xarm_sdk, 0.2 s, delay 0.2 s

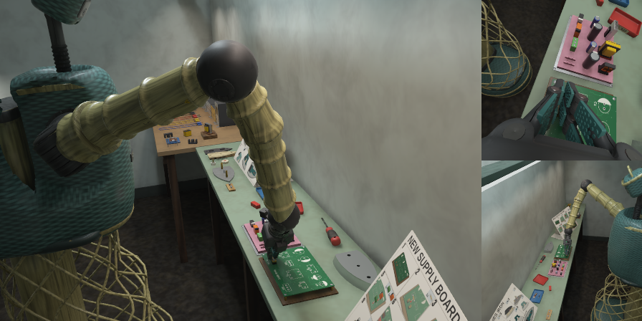R 595 -194 60, -4 59 -81, 100 6 0, 5. Camera 344 -1323 778, 14 93 -34, 98 -18 -7
arm.set_servo_cartesian([594.5, -194.5, 59.7, -179.9, -36.0, 93.6])
arm.set_gripper_position(36)

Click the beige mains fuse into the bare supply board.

arm.set_servo_cartesian([595.4, -194.2, 53.0, -179.9, -36.0, 93.5])
arm.set_gripper_position(1)
